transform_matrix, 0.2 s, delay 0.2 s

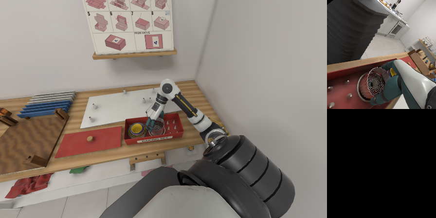R 362 -253 84, 0 0 -100, -18 98 0, 88, tips 14 -4 125, 24 101 126, 6 98 125, -10 42 56, -22 42 51. Base. Camera 67 -55 608, 51 -43 -75, -63 -78 2
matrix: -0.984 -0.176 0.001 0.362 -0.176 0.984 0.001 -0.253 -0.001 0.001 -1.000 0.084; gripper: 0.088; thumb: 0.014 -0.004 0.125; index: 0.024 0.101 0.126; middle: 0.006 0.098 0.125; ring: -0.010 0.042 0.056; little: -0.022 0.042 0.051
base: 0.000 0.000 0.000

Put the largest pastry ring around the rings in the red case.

matrix: -0.984 -0.176 0.001 0.363 -0.176 0.984 0.001 -0.254 -0.001 0.001 -1.000 0.078; gripper: 0.073; thumb: 0.015 0.012 0.127; index: 0.023 0.094 0.127; middle: 0.006 0.088 0.125; ring: -0.010 0.043 0.055; little: -0.021 0.042 0.050
